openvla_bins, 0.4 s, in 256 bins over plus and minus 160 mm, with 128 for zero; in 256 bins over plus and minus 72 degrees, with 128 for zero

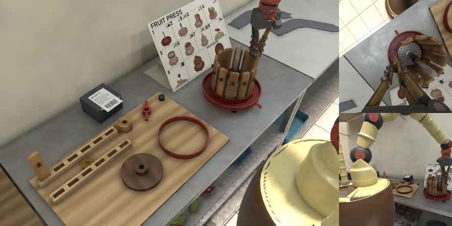R 336 -234 1179, -1 69 72, -96 19 -20, 11. Base. Camera 884, 1 -69 -72

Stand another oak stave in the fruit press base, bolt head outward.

128 134 134 128 128 128 12 128 128 128
